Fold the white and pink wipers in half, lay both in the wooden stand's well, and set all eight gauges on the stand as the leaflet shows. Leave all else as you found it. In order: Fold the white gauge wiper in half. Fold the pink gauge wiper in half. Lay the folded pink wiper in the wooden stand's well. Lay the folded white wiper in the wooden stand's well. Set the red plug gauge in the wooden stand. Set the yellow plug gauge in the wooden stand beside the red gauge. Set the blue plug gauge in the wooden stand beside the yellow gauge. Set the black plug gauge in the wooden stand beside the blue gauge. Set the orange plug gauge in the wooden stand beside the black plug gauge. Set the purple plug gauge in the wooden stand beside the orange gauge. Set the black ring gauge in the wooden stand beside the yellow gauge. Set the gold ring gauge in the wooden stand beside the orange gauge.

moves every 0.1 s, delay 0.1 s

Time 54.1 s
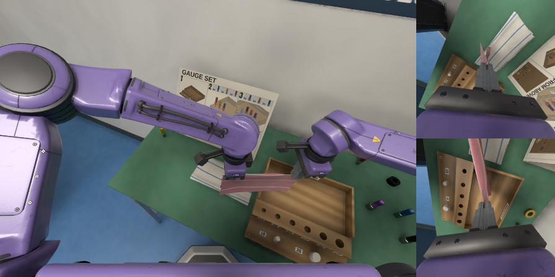C554 R569632310500600500498500600002e631563255 L517632309500600501498499600003e441542302 E500554

hold
hold
hold
hold
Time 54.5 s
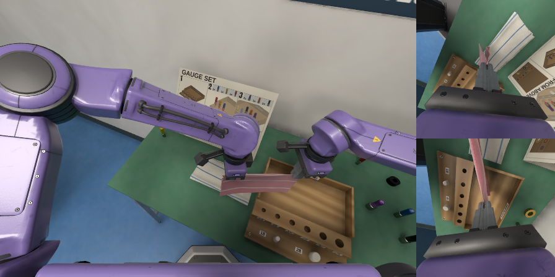C554 R569632310500600500498500600002e631563255 L517632309500600501498499600003e441542302 E500554

hold
hold
hold
B499500493
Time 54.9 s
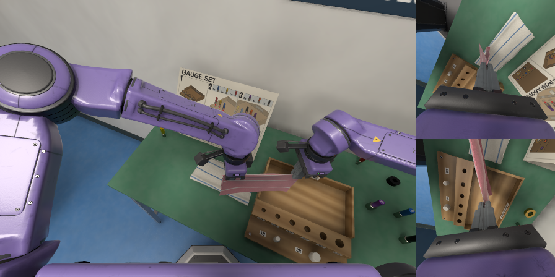C554 R569632310500600500498500600002e631563255 L517632309500600501498499600003e441542303 E500554

B498500479
B497500461
R502500498 B496500446
B495500435
